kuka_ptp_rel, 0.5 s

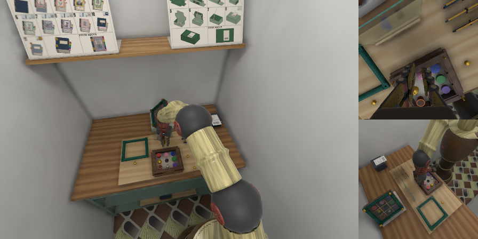R joints -32 40 23 74 1 44 39, 607 364 116, -1 0 -100, -14 -99 0, 16. Torso joints 338. Base. Camera 57 207 988, 67 8 -74, 12 -99 0

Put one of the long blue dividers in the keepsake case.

PTP_REL {A1 9.18, A2 3.29, A3 -1.18, A4 -3.82, A5 -0.34, A6 1.65, A7 24.05}
